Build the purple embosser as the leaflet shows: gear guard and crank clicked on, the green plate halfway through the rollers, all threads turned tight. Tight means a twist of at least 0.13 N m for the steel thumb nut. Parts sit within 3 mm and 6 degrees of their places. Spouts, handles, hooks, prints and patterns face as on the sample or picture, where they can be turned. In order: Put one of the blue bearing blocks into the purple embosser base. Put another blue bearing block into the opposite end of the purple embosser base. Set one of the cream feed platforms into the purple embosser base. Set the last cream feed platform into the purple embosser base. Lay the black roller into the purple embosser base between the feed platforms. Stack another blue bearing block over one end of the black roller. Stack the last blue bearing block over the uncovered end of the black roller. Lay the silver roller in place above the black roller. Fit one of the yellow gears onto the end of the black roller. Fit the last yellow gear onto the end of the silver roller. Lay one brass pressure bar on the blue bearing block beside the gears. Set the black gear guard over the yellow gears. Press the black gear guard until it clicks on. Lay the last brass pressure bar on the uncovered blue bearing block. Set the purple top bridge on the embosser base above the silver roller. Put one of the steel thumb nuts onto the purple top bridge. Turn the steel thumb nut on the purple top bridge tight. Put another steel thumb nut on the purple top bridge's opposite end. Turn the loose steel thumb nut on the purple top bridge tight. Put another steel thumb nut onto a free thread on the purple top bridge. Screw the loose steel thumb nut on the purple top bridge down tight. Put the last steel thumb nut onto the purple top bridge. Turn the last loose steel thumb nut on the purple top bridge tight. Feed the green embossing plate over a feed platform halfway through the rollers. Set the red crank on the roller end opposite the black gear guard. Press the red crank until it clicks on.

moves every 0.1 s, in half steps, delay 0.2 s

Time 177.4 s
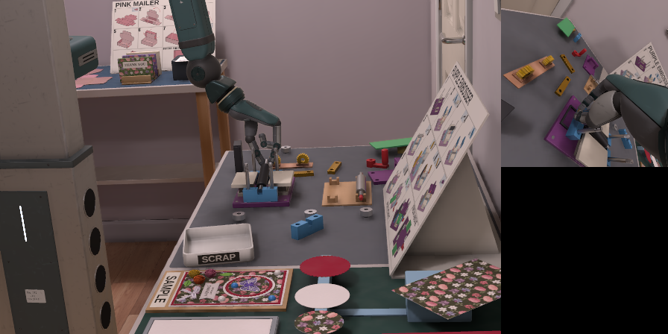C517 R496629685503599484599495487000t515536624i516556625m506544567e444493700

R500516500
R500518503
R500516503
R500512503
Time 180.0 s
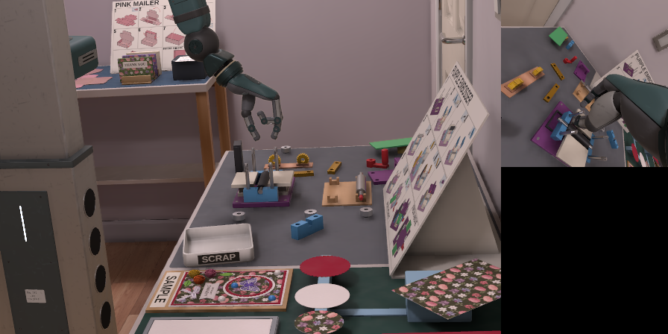C517 R496613685503599484599495487014t515526624i515567626m506544574e436481703

R528496485516520504500
R531500482518524504500
R532500481520528505500
R535500481520528505500
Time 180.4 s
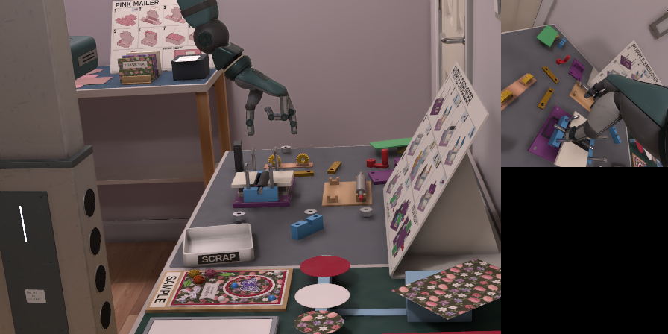C517 R501612682499600496596500473055t515499624i515595626m506544574e436481702

R536500479520528505500
R535500481520528505500
R533500482518528504500
R531500482516526504500
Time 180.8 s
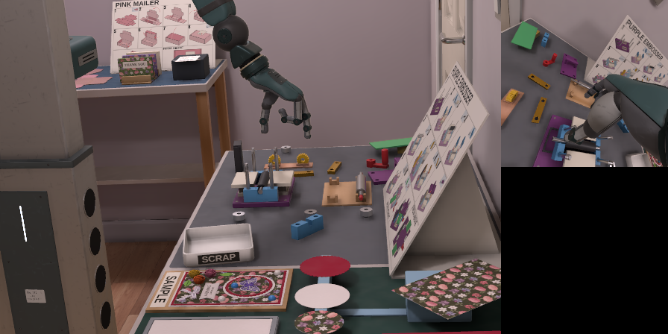C517 R509612679495599512588510454056t515498624i515596626m506544574e438484700

R525500485513522504500
R515504490509514503500
R508508494504506501500
hold
